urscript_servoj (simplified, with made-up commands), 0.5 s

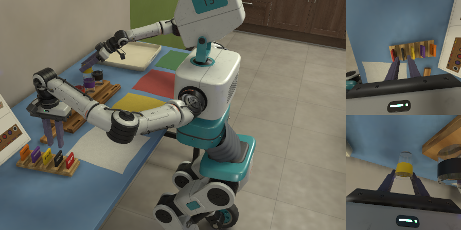R joints 105 33 -113 76 -98 32 -149, 737 -142 71, 71 31 -63, -39 92 0, 55. L joints 126 68 -111 79 101 -105 -71, 449 491 113, 0 -1 -100, 99 16 0, 28. Torso joints 214. Base. Camera -295 1360 961, 28 -79 -55, -93 -36 4
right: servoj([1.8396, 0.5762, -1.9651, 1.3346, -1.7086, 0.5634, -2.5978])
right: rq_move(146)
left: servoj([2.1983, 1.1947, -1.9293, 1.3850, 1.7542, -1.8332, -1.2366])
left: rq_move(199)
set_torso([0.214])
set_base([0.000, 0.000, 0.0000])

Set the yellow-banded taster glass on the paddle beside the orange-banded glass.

right: servoj([1.8920, 0.5824, -1.9318, 1.3408, -1.6515, 0.6302, -2.6391])
right: rq_move(165)
